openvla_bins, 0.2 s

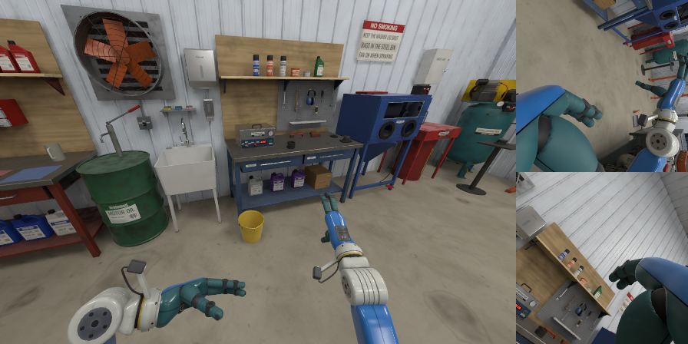R 217 153 579, 0 2 100, 0 -100 2, 96, tips 15 -27 114, 21 121 115, 4 122 116. L -57 262 356, 97 0 -26, -25 -24 -94, 96, tips 15 12 123, 21 -106 124, 4 -106 125. Base. Head 0 27. Camera 1545, 0 -89 -45

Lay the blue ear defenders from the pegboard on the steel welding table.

128 128 128 128 128 128 255 128 128 128 128 128 128 128 128 128 128 128 128 128 128 128 255 128 128 128 128 128 128 128 128 128 167 128 121 128 128
